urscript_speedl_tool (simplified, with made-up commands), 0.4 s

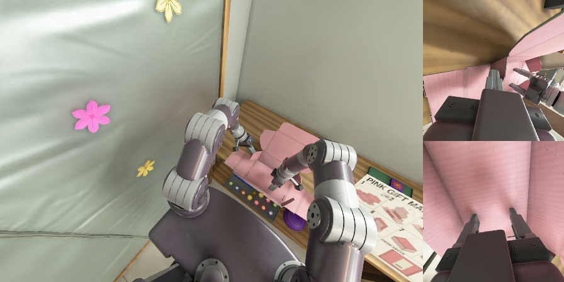R 349 855 292, 0 100 0, 62 0 78, 69. L 244 808 462, 60 75 -30, 57 -65 -50, 0. Base. Head 39 56. Camera 1630, 0 83 55, 100 0 0

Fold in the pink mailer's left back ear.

right: speedl(in_tool([0.000, 0.000, 0.000, 0.00, 0.00, 0.00]), a=5)
right: rq_move(66)
left: speedl(in_tool([-0.029, 0.083, 0.087, 0.05, 0.23, 0.09]), a=5)
left: rq_move(254)
set_base([0.000, 0.000, 0.000])
set_head([0.00, 0.00])
